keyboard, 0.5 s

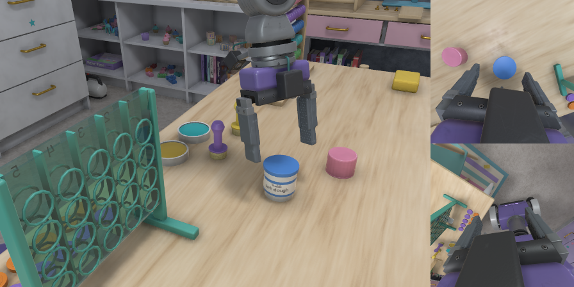R -412 127 159, 0 100 0, -95 0 -31, 94. L 98 302 516, 13 96 -23, -88 0 -47, 94. Camera 387, -1 50 87, 100 1 0

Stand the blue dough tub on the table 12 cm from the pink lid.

L> d2 f53 s15 x13
